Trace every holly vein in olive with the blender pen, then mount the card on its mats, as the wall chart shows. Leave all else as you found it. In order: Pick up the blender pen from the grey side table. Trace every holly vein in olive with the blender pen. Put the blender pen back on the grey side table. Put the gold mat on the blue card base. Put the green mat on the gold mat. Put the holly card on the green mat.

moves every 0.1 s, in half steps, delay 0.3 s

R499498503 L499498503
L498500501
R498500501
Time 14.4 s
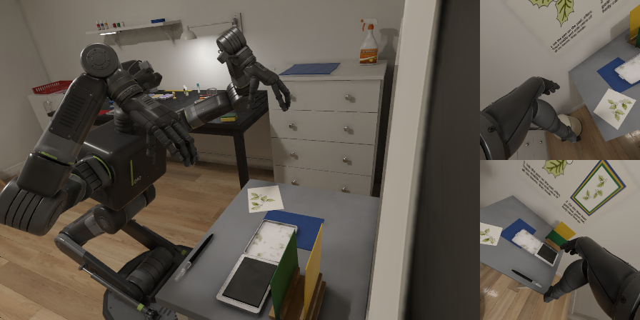C527 R457567398500600500591500458096t515488623i521606624m504606625r487607622l472604602e394572369 L516572478500600500409500542096t515512623i521394624m504394625r487393622l472396602e494577546

Re493496499 L498500501e498498505
R498500501e488492497 Le495492509
Re486488498 L499498503e493490510
R499500503e483486497 Le493490512
Re481484498 Le492490515
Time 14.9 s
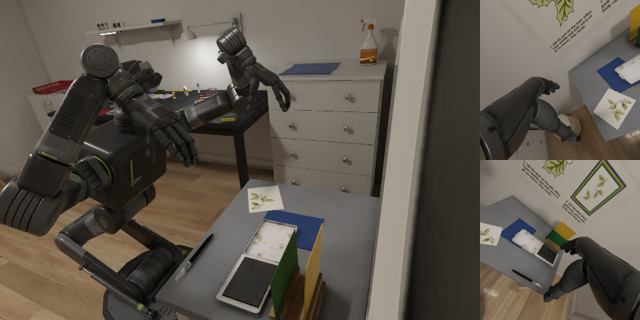C527 R458567397500600500591500458096t515488623i521606624m504606625r487607622l472604602e393572369 L516572478500600500409500542096t515512623i521394624m504394625r487393622l472396602e494577546

Re479482499 L501502502e490486516
Re477480498 Le490484516
Re478478499 Le488482517
Re475476498 L498500501e486480518
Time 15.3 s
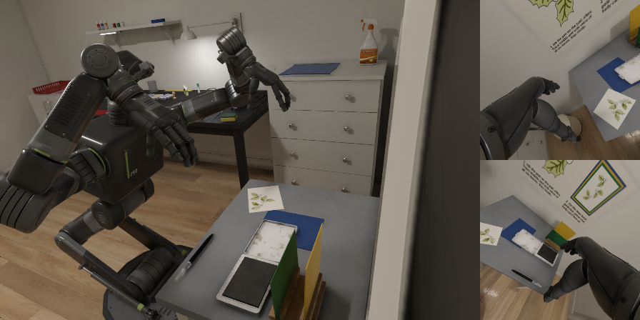C527 R458567398500600500591500458096t515488623i521606624m504606625r487607622l472604602e390569368 L516572478500600500409500542096t515512623i521394624m504394625r487393622l472396602e493574548

Re473472499 Le484476518
Re471470500 Le484476518
Re474470501 Le486476518
Re478474501 Le487478515
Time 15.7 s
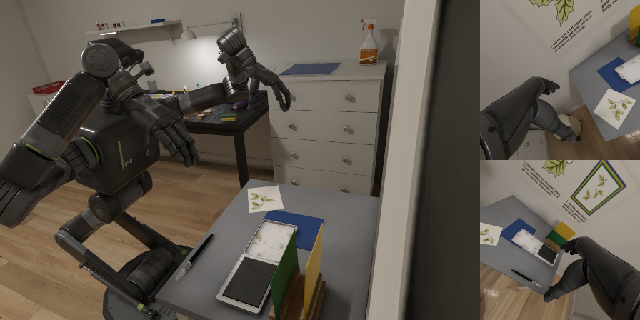C527 R458567397500600500591500458096t515488623i521606624m504606625r487607622l472604602e385564368 L516572478500600500409500542096t515512623i521394624m504394625r487393622l472396602e490570552

R499498503e481476502 Le488480512
Re481474502 L499496503e488480512
Re481474502 Le488480512
Re483474501 Le488478512
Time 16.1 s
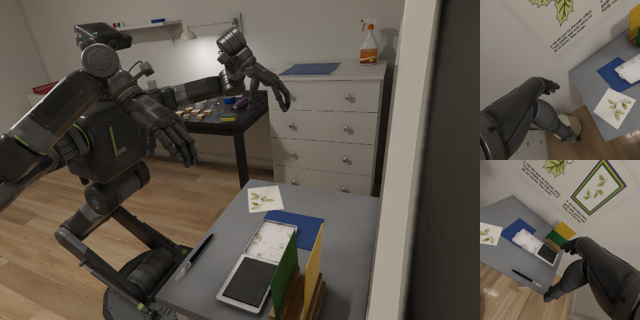C527 R458567397500600500591500458096t515488623i521606624m504606625r487607622l472604602e379558368 L516572478500600500409500542096t515512623i521394624m504394625r487393622l472396602e487565555

R498496501e484474503 Le487478510
R498496501e486474502 L498498501e489478510
Re487478501 L498496501e490482507
Le494486505
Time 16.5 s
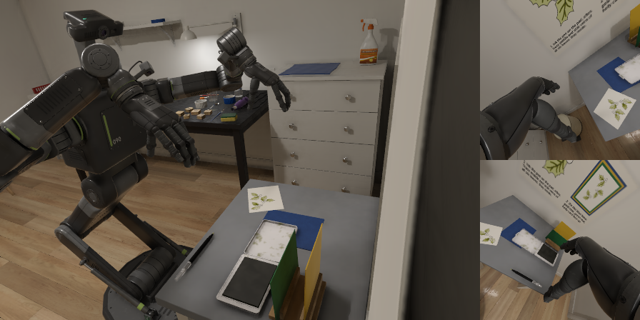C527 R457567398500600500591500458096t515488623i521606624m504606625r487607622l472604602e376553368 L516572478500600500409500542096t515512623i521394624m504394625r487393622l472396602e485561558

R499496503e494488501 Le495490504
R499496503e498494501
Re498492501
hold
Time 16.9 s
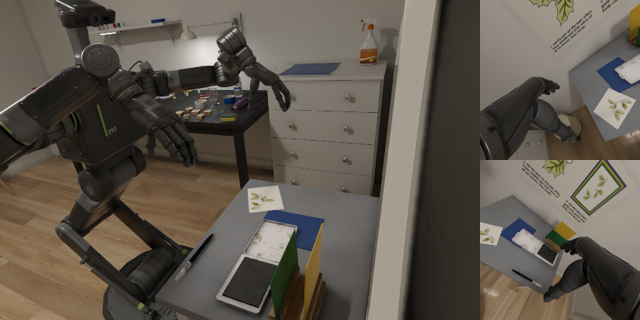C527 R457567397500600500591500458096t515488623i521606624m504606625r487607622l472604602e373548369 L516572478500600500409500542096t515512623i521394624m504394625r487393622l472396602e483557560

hold
hold
B499499500
B495490498
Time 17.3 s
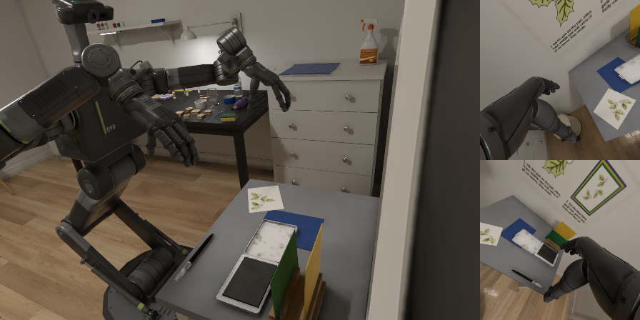C527 R458567398500600500591500458096t515488623i521606624m504606625r487607622l472604602e372547369 L516572478500600500409500542096t515512623i521394624m504394625r487393622l472396602e482556560

R496496502 B488477495
L488492494 B482465492
B478458491
B478459491
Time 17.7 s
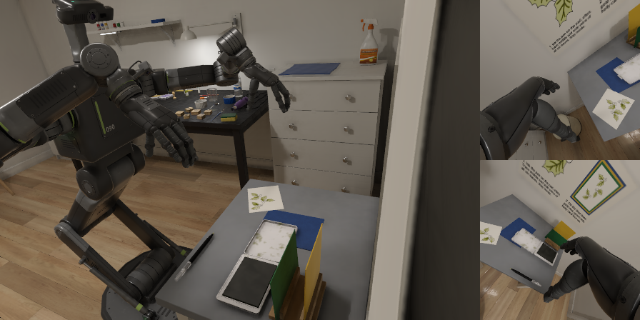C527 R456567396499600500591501458096t515488623i521606624m504606625r487607622l472604602e370547368 L515572477499600500409499542096t515512623i521394624m504394625r487393622l472396602e481556559

B482467493
B490481496
hold
hold
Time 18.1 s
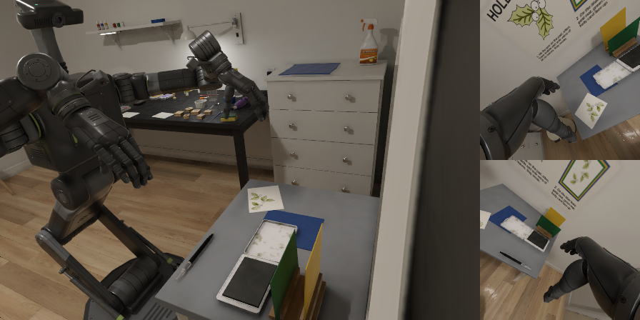C527 R437567382500600500590500456096t515488623i521606624m504606625r487607622l472604602e351547356 L498571461500600500410500544096t515512623i521394624m504394625r487393622l472396602e467555544

hold
hold
hold
hold
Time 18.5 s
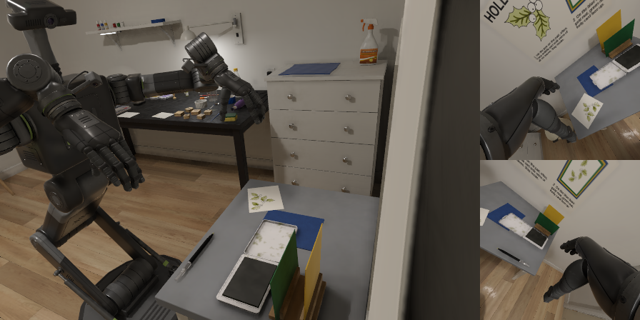C527 R434567380500600500590500455096t515488623i521606624m504606625r487607622l472604602e348547353 L495572459499600500410500545096t515512623i521394624m504394625r487393622l472396602e463556541

hold
hold
hold
hold
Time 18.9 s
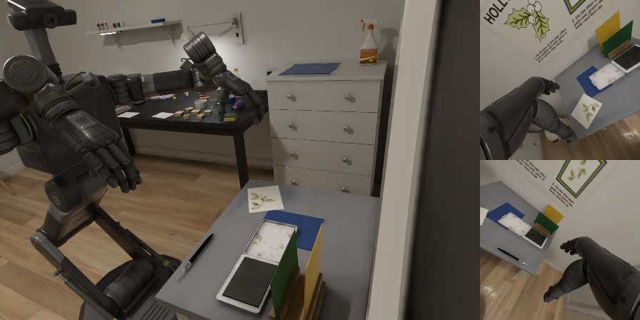C527 R432567378500600500589500455096t515488623i521606624m504606625r487607622l472604602e347547353 L494571457500600500411500545096t515512623i521394624m504394625r487393622l472396602e463556540

hold
E500507
E500528
E501556
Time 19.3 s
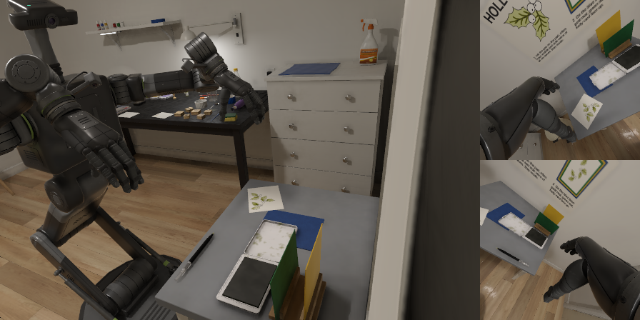C527 R433567379500600500589500455096t515488623i521606624m504606625r487607622l472604602e347547353 L495572457500600500411500545096t515512623i521394624m504394625r487393622l472396602e463556540

E501575
E501574
E501552
hold
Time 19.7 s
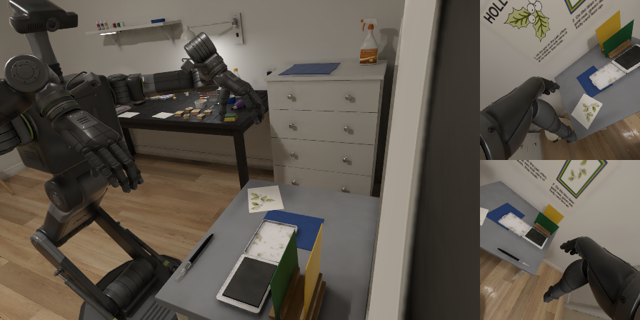C527 R433567379500600500589500455096t515488623i521606624m504606625r487607622l472604602e347547353 L494572457500600500411500545096t515512623i521394624m504394625r487393622l472396602e463556540

hold
hold
hold
hold
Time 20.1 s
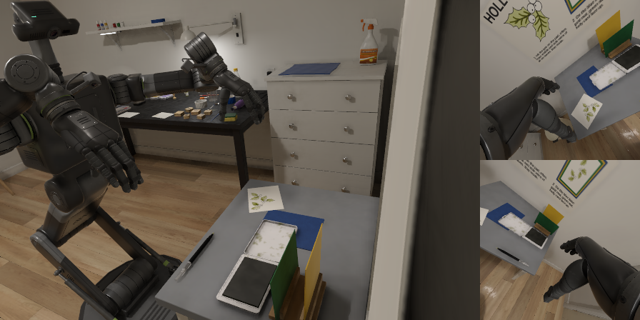C527 R433567379500600500589500455096t515488623i521606624m504606625r487607622l472604602e347547353 L494572457500600500411500545096t515512623i521394624m504394625r487393622l472396602e463556540

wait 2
Li499500500m500505500r500501500
Li497500500m500529496r500518501l500505503
Li496500500m501553477r500547490l503533506
Li496500500m502551460r502561461l507560489
Li497500500m502528457r503542450l507555459
Lm501509473r502516460l502526455
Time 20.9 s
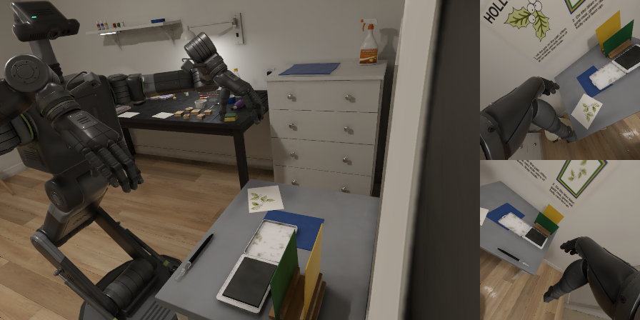C527 R433567379500600500589500455096t515488623i521606624m504606625r487607622l472604602e347547353 L494572457500600500411500545096t515512623i520394624m504405625r487399622l472397603e463556540

Lm500501490r501502482l501504474
Lm500501497l500499491
Lr500500498l501500498
Rt514509502i501506498m500503500 Ll501500498
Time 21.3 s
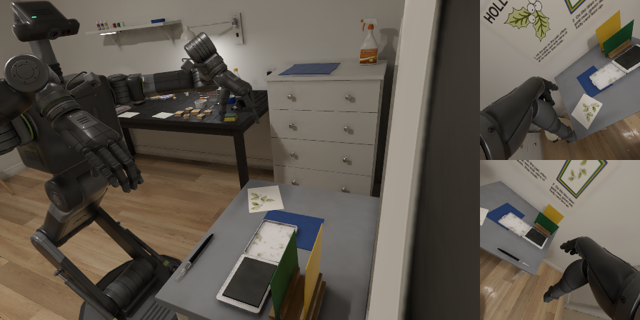C527 R433567379500600500589500455096t515488623i521606624m504606625r487607622l472604602e347547353 L494572457500600500411500545072t515512623i516395624m506455580r490460577l479462577e463556540

Rt545535498i502518491m500514497r499507498l499501499 Ll500500498
Rt558565481i504527484m500523494r498516493l497504498
Rt539584461i504529478m500534485r496530483l493511492
Rt500579454i503518484m500527484l490519483
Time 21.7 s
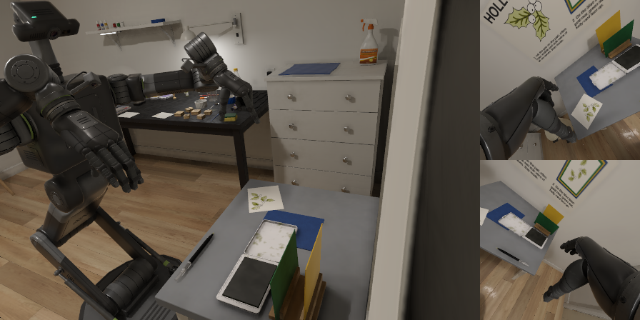C527 R433567379500600500589500455096t519490624i521607624m504607625r487607622l472604602e347547353 L494572457500600500411500545071t515512623i515396624m506457574r490460567l479461561e463556540

Rt480551468m501520485r497519485l492515485
Rt482523486m501509492r499509491l495509489
Rt492507495i500494505m500501499r499504495
Rt499500501i498473513m500482512r501492506l499501498
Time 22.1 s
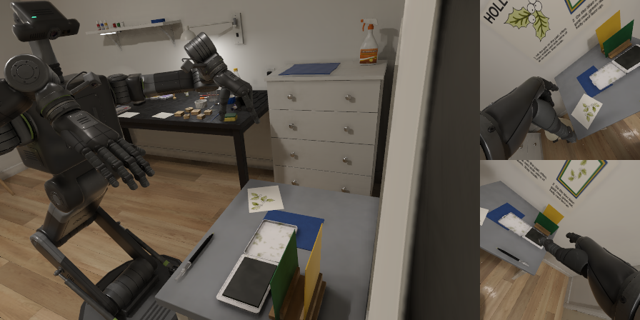C527 R433567379500600500589500455047t577579588i526639602m504643611r484636607l465615594e347547353 L494572457500600500411500545071t515512623i515396624m506457574r490460566l478461560e463556540

Rt503496504i497453510m500456515r502471513l502487509
Rt504494505i498452498m500445506r503448509l505465511
Rt504495503i499472493m500458496r503451499l506455503
Rt503497502r502469491l505466493
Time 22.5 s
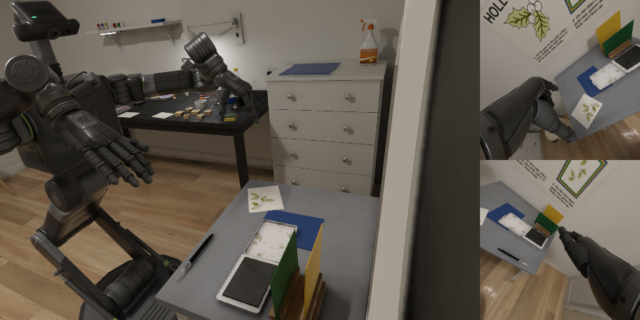C527 R433567379500600500589500455020t559602574i525629608m504646609r483641603l461621588e347547353 L494572457500600500411500545071t515512623i515396624m506457574r490460566l478461560e463556540

Ri500496498m500492496r501488494l502484493
Ri500498498m500496497l501494497
Rl500498499
R499498503
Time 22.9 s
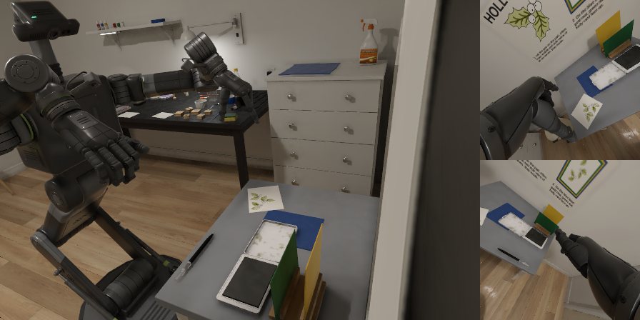C527 R433567379500600500589500455000t564596579i523583607m505588614r487582608l468574594e347547353 L494572457500600500411500545071t515512623i515396624m506457574r490460566l478461560e463556540

R502500508504500500500
R505502515510502497500
R510504524516502496500
R514506533522502495500e508498503
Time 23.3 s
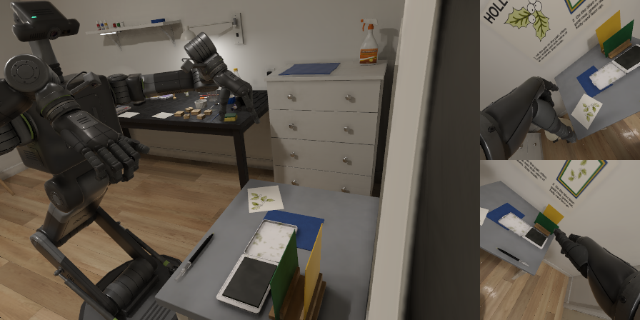C527 R433567379500600500589500455000t565596580i523581605m505584611r487579606l468569591e347547353 L494572457500600500411500545071t515512623i515396624m506457574r490460566l478461560e463556540

R516508541528504497500e507502501
R520508548536506495500e510504502
R522506556543508496500e513506503
R525504563548512498500e513502503
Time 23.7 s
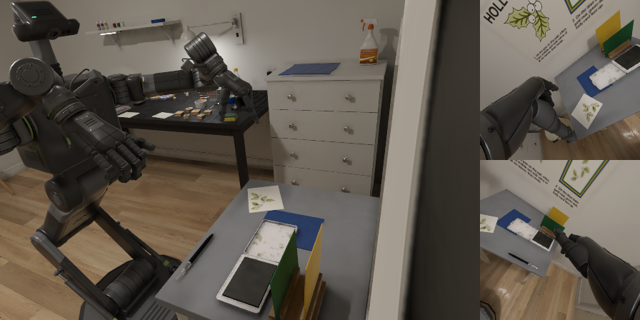C527 R436568385502599513589504454000t565596580i523581605m505584611r487579606l468569591e348548353 L494572457500600500411500545071t515512623i515396624m506457574r490460566l478461560e463556540

R527500571555514499500e515504504
R529498575561516501500e517512503
R530490577569520503500e517514503
R532482576573524508500e521510505
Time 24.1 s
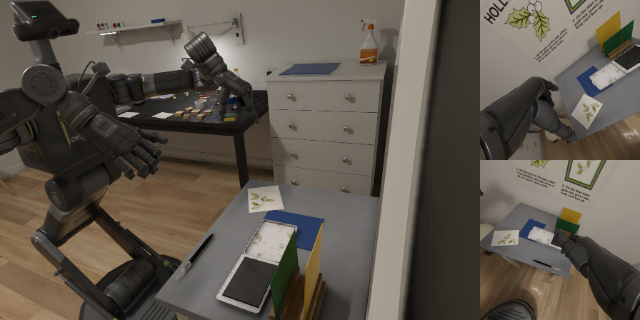C527 R441569397505591542586517452000t565596580i523581605m505584611r487579606l468569591e350548354 L494571457500600500411500545071t515512623i515396624m506457574r490460566l478461560e463555540

R536472576581528513500e521510505
R538466571585530518500e518512504
R542462562592534523500e521518505
R549454552599538531500e524514508
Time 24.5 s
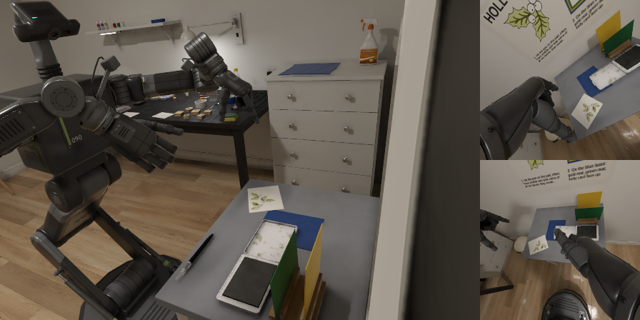C527 R448566414512561579577544454000t565596580i523581605m505584611r487579606l468569591e354550354 L494571457500600500411500545071t515512623i515396624m506457574r490460566l478461560e463556540

R555450537604540537500e524518508
R563448522609542543500e528518511
R569456503613544551500e528520511
R573462485616544556500e525516510
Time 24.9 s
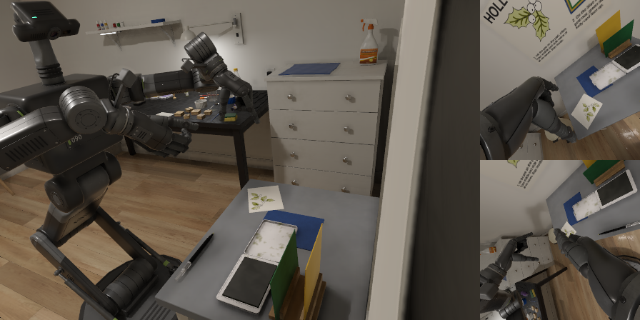C527 R458556426528505596557580479000t565596580i523581605m505584611r487579606l468569591e358553356 L494571457500600500411500545071t515512623i515396624m506457574r490460566l478461560e463556540

R574476469615540559500e529514512
R573488459611538560500e526512512
R569502454606536559500e527508513
R563514452600532557500e524504512
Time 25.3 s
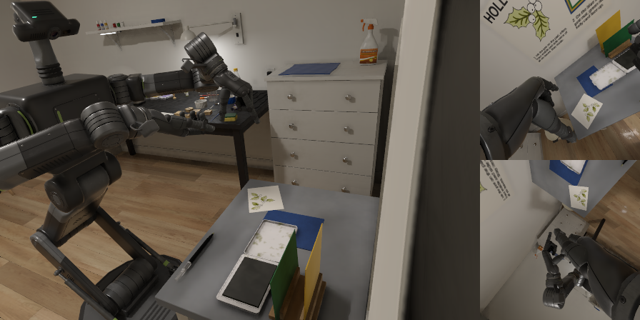C527 R471547426557459571530591529000t565596580i523581605m505584611r487579606l468569591e364556358 L494572458500600500411500545071t515512623i515396624m506457574r490460566l478461560e463556540

R555520454594530553500e524498512
R549528455587528552500e524496512
R543528460581524549500e522490512
R537530466577522546500
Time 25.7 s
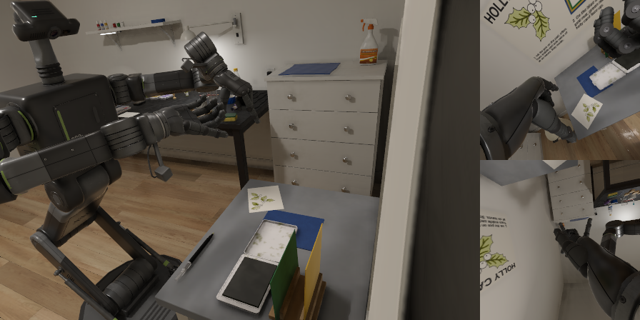C527 R489547413591459511512549586000t565596580i523581605m505584611r487579606l468569591e369557360 L494571458500600500411500545071t515512623i515396624m506457574r490460566l478461560e463555540

R530532471572522544500
R527534473570522545500
R522534478567522544500
R518536482566524543500e521480514
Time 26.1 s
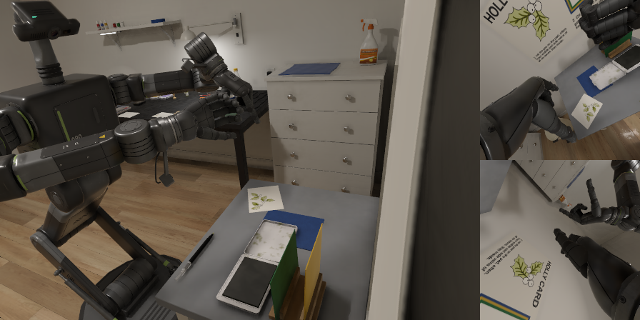C527 R497554405598491483517506598000t565596580i523581605m505584611r487579606l468569591e373555362 L494572458500600500411500545071t515512623i515396624m506457574r490460566l478461560e463556540

R513538487566524543500e518488513
R508542489565524544500e518486513
R504538494562524543500e519476515
R500534496562526543500e516478514
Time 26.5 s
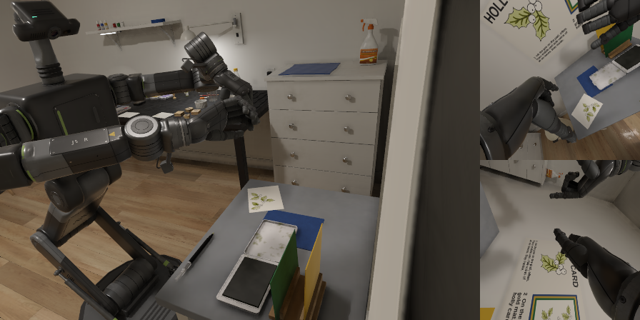C527 R503564399589537473540465585000t565596580i523581605m505584611r487579606l468569591e377550365 L494571458500600500411500545071t515512623i515396624m506457574r490460566l478461560e463556540

R496530497563528544500
R495530498562530547500
R491526496560536553500e522478522
R486520494552536554500
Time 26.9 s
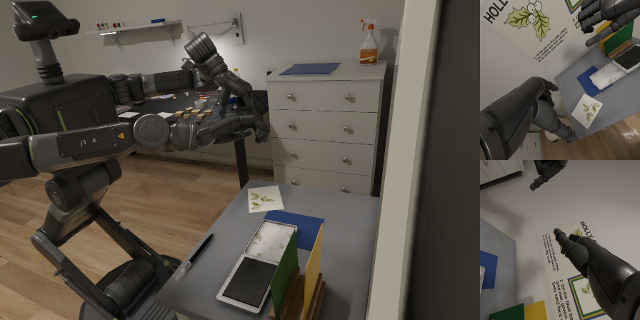C527 R503574398568571484566449555000t565596580i523581605m505584611r487579606l468569591e380547368 L495572458500600500411500545071t515512623i515396624m506457574r490460566l478461560e463556540

R482510491542534553500
R478508491532530549500e525498523
R474504488521526546500e524508521
R469504487514522542500e521510519
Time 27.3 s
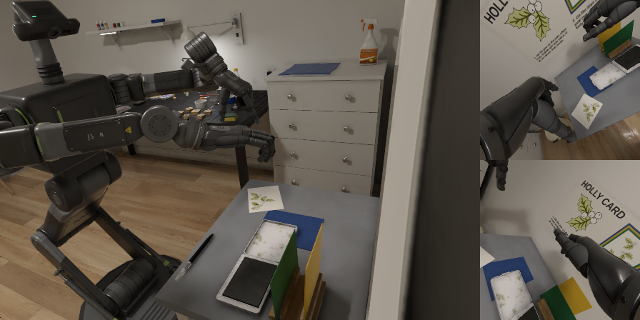C527 R500580397536593504591464518000t565596580i523581605m505584611r487579606l468569591e384543371 L495571458500600500411500545071t515512623i515396624m506457574r490460566l478461560e463555540

R464504487513518538500e520506517
R462500488512516537500e518504518
R461502490509514536500e516506519
R460502491508514534500e517510516
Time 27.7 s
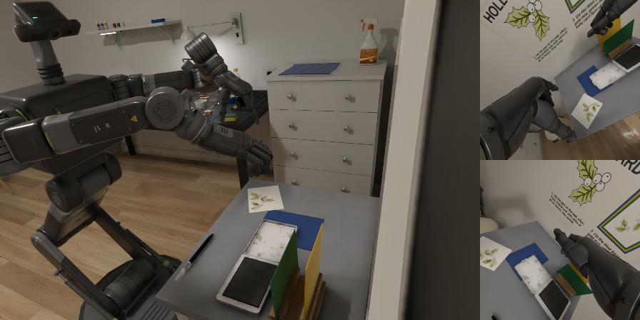C527 R494582395507599515600493497000t565596580i523581605m505584611r487579606l468569591e389543375 L495572458500600500411500545071t515512623i515396624m506457574r490460566l478461560e463556540

R461502493510512533500e515510517
R460500496509512531500e517508516
R461496497510510529500e516506514
R462498499509508527500e513506513
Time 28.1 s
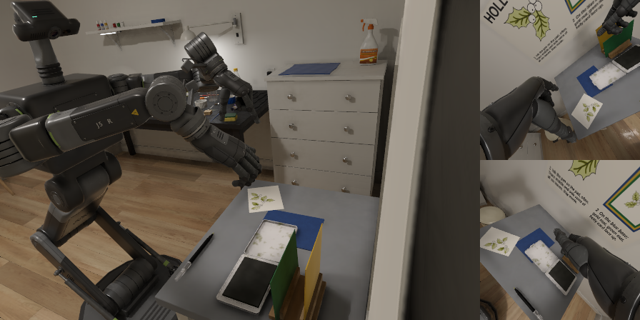C527 R486583394486596522598518487000t565596580i523581605m505584611r487579606l468569591e391544378 L494572458500600500411500545071t515512623i515396624m506457574r490460566l478461560e463556540

R464498500508506525500e512506514
R469496500506506521500e513502513
R471498501505504520500e509506513
R476498501505504515500
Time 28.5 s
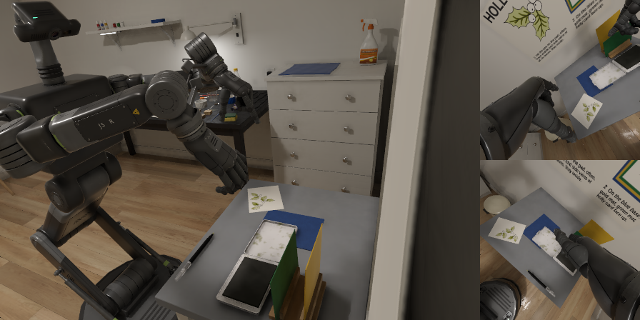C527 R478583393469590531591538483000t565596580i523581605m505584611r487579606l468569591e393546380 L495572458500600500411500545071t515512623i515396624m506457574r490460566l478461560e463556540

R479496502505502513500
R483496502504502512500
R487496502
R492496502502502504500
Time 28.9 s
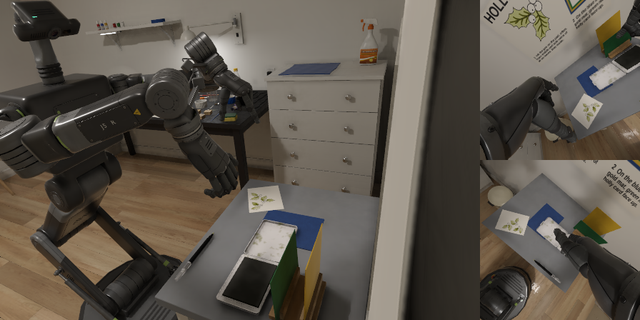C527 R473582393460585535586548482000t565596580i523581605m505584611r487579606l468569591e395547382 L494571458500600500411500545071t515512623i515396624m506457574r490460566l478461560e463556540

hold
hold
R497498499
hold
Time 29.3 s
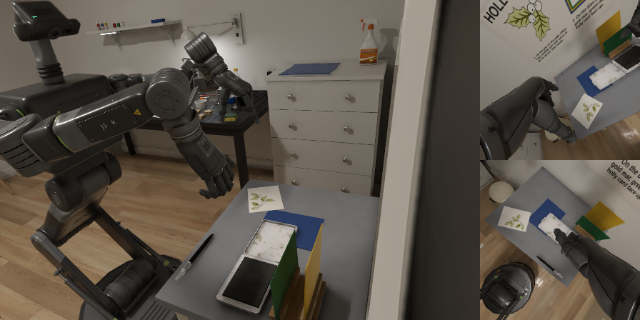C527 R470582394455581537582554482000t565596580i523581605m505584611r487579606l468569591e395547382 L495572458500600500411500545071t515512623i515396624m506457574r490460566l478461560e463556540

R496498500
R494496501
hold
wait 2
R497530520 L482532473t500497501i500503501
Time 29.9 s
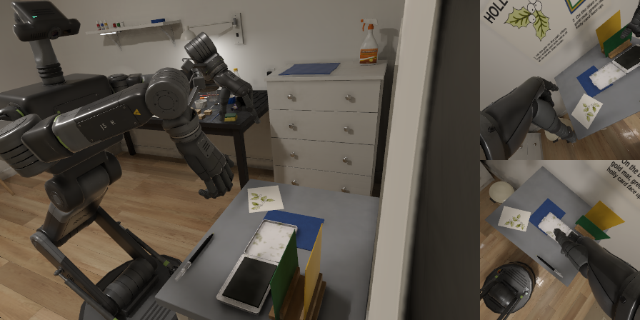C527 R470582394455581537582554482000t565596580i523581605m505584611r487579606l468569591e395547382 L495572458500600500411500545071t515512623i515396624m506457574r490460566l478461560e463556540

R497562539 L463564445t500491501i500509501
R498582548 L452586428t500489501i500512501
R498572541 L454582427t500489500i500509499
R496544527 L453582430t500491497i500505497
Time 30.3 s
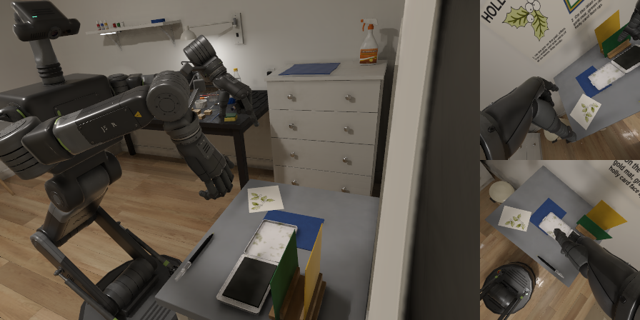C527 R470585396455581537582554482000t565596580i523581605m505584611r487579606l468569591e395548381 L493576455500600500411500545068t515510624i515398625m506457574r490460566l478461560e463556540

L452580432t500489491i500507490
L452582432t500487483i500511482e489538443
R498498501 L454582431i501510485e485536440
L454582431t500490491i501509492e481540440
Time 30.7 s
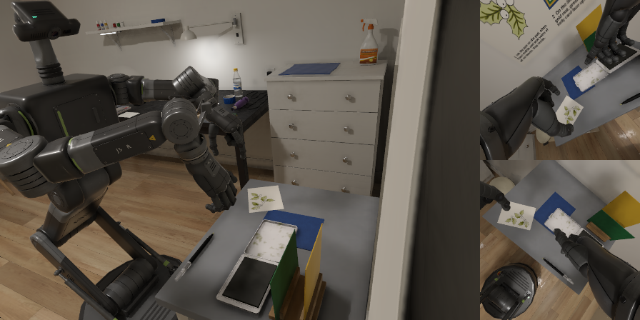C527 R470598403455581537582554482000t565596580i523581605m505584611r487579606l468569591e394557380 L485591442500600500411500545049t515497624i515411625m506457574r490460566l478461560e463565529

L453584430t501490497i501510499e476542436
L454584431t502489499i501505500e472540436
L454580431i500505500
L455580433t500503500i501503499r500499499
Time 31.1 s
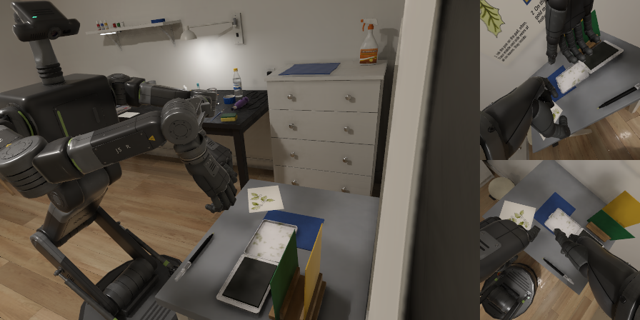C527 R470598403455581537582554482000t565596580i523581605m505584611r487579606l468569591e394557380 L475610426500600500411500545025t516481607i516426608m506457574r490460566l478461560e460573517

L459572440t500497498i502510496m500500497r500499498l501499498
L474546462t500501500i500502500m500499500r500499500l501500500
Lt500498500m500500501r500500501
L498500501t500495499i500504500m500500501r500500499l500500499
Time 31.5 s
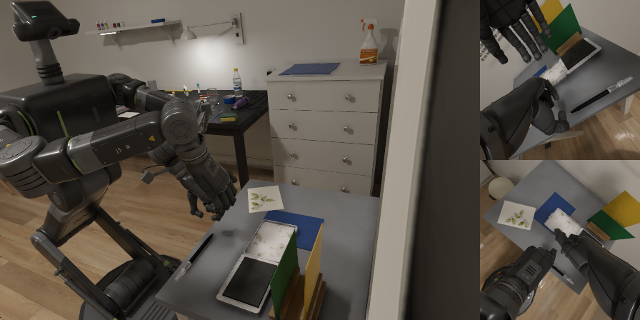C527 R470598403455581537582554482000t565596580i523581605m505584611r487579606l468569591e394557380 L467625413500600501411499545014t517474606i517432607m506457574r490460566l478461560e454581503

Lt500499501i500499501m500500501r500501500l500500501
Lt500501501l500500501
Lt500502501r500500501l500500501
hold
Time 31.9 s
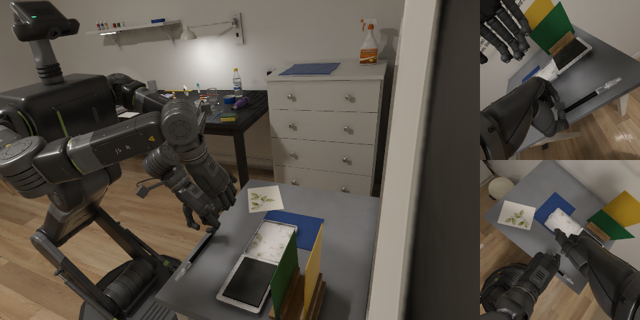C527 R470598403455581537582554482000t565596580i523581605m505584611r487579606l468569591e394557380 L464631408500600500411500545008t517470605i518438607m506457574r490460565l479461559e450584499

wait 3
R500496504 L499496503
hold
L499496503
hold
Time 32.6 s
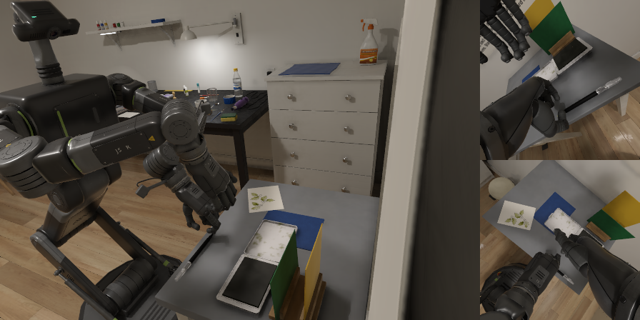C527 R470598403455581537582554482000t565596580i523581605m505584611r487579606l468569591e394557380 L464631408500600500411500545012t517472607i518434608m506456575r490460566l479461560e450584499

L497496504
hold
L500510504
L501532506500502500500
L501546506
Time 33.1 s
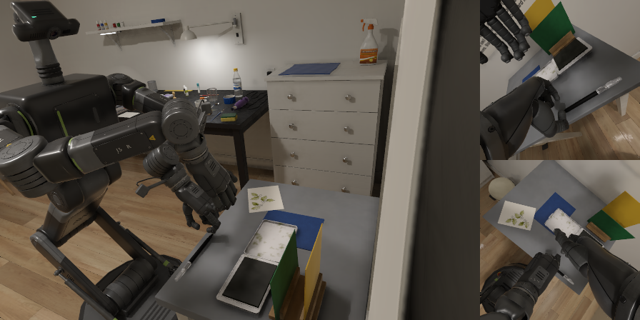C527 R470598403455581537582554482000t565596580i523581605m505584611r487579606l468569591e394557380 L463631408500600500411500545012t517472607i518434608m506456575r490460566l479461560e450584499

L500544504
L499530503e496510502
L499514503
hold
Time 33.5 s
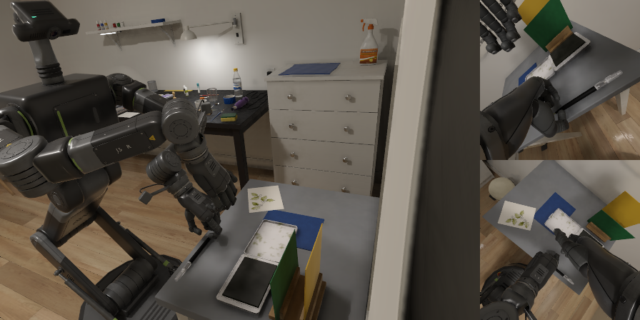C527 R470598403455581537582554482000t565596580i523581605m505584611r487579606l468569591e394557380 L464637409500600500411500546012t517472607i518434608m506456575r490460566l479461560e450587500

hold
hold
L498500501
L498504501
L498508501
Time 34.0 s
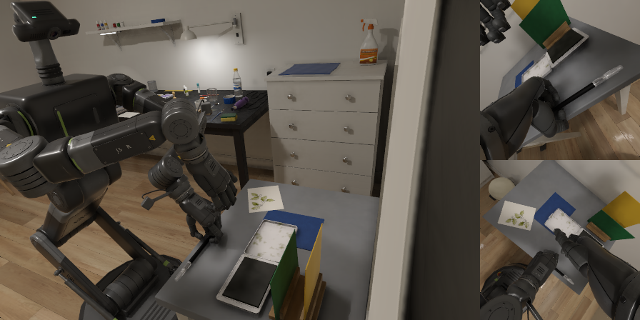C527 R470598403455581537582554482000t565596580i523581605m505584611r487579606l468569591e394557380 L464641409500600500411500546012t517472607i518434608m506456575r490460566l479461560e449588500

L499510503
L499508503
L499498503
hold
